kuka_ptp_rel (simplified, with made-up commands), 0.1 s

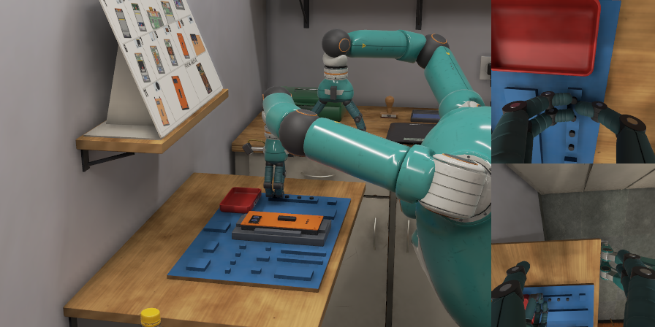R joints -18 116 65 115 -62 97 45, 378 -335 1030, 1 -1 -100, -100 0 -1, 126, tips 0 -75 146, 12 74 147, -12 74 147. L joints 129 12 -82 58 -77 91 -16, 490 -148 919, 0 6 -100, 0 -100 -6, 2, tips 0 11 129, 12 -9 131, -12 -5 129. Torso joints 395. Base. Camera 89 1681 1602, 24 -92 -30, -97 -25 -2

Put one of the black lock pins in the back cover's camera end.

L: PTP_REL {A1 0.39, A2 0.02, A3 0.23, A4 -0.26, A5 0.22, A6 0.41, A7 -0.13}
L: GRIP(0.0)
